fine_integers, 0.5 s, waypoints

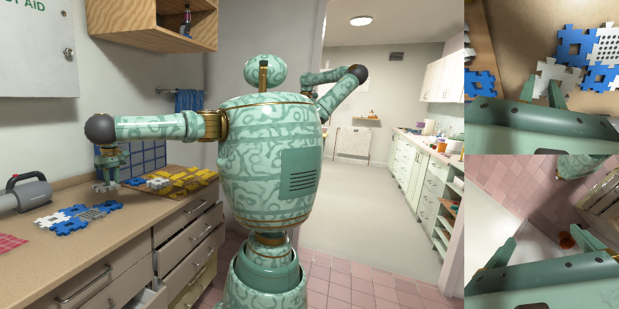R 326 -467 328, 0 0 -100, 0 100 0, 110. L 408 522 72, 0 0 -100, -40 92 0, 26. Base. Camera -662 593 445, 83 -50 -24, -51 -86 4
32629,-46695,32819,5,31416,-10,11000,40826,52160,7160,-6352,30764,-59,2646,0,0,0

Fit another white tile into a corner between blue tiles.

32618,-46701,32821,6,31411,-11,11000,39491,57230,6105,-10309,29675,-91,1319,1,9,4
